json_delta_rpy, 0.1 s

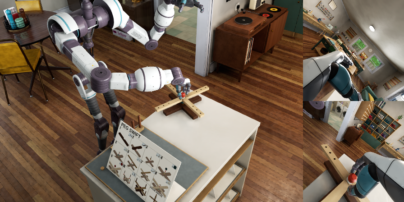R 691 185 116, 2 0 -100, -11 99 0, 43, tips 21 26 153, 33 90 155, 9 90 155. L 519 487 562, 68 -72 -12, -73 -68 -2, 119, tips 21 14 152, 30 -130 154, 6 -130 154. Base. Camera 1613 -1044 1329, -54 55 -64, 74 67 -6

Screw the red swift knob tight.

{"right": {"position": {"x": 0.6, "y": -0.1, "z": 0.0}, "rotation": {"roll": -0.6, "pitch": -0.1, "yaw": 9.4}}}
